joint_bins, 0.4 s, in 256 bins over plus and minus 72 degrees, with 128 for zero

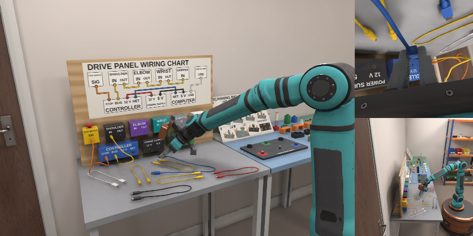R joints -28 1 116 54 33 -75, 639 415 72, 32 67 -67, -90 44 1, 14. Camera -416 562 517, 95 -20 -24, -22 -98 -4

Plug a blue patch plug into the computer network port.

128 126 128 76 109 201 0
